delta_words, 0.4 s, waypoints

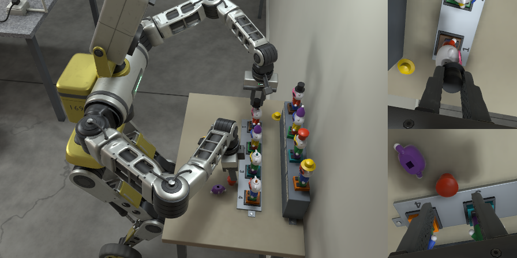R 133 1041 718, 20 98 -1, 9 -1 100, 49. L 225 960 959, 0 100 1, -99 0 13, 22. Base. Camera 1110, 0 76 65, 100 0 0

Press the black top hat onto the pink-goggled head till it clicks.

R left 3 down 7 near 5 cw 2 L right 7 down 1 near 2 tipaway 0 close 21 B500500500
